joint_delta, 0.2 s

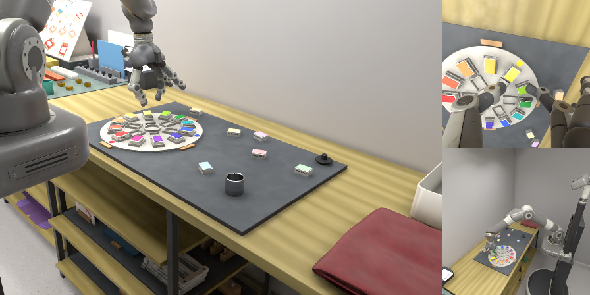R joints -33 47 -5 82 -17 59 13, 634 295 91, 6 -7 -100, 100 2 6, 39, tips 0 -32 175, 30 123 158, 0 30 178, -30 122 160. Torso joints 780. Base. Camera -212 -668 492, 72 56 -41, 63 -77 4

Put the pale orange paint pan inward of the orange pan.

R528539499423475543437499t500500501i500501499m500500500r500503498 B500500500
